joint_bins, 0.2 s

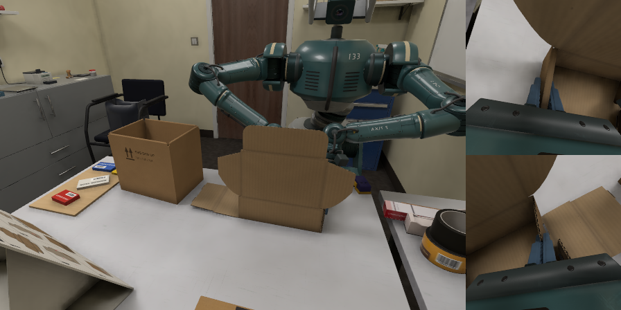R joints 91 39 -124 116 -150 72 -64, 489 -197 31, 64 -18 -75, -27 -96 0, 2. L joints 77 18 -101 101 41 -74 95, 493 3 36, 54 -6 -84, 0 -100 7, 13. Torso joints 315. Base. Camera 1105 -47 478, -86 -28 -43, -30 95 -2

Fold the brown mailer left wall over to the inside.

128 128 128 127 128 128 128 0 132 119 122 122 132 120 128 15 129 128 128 128
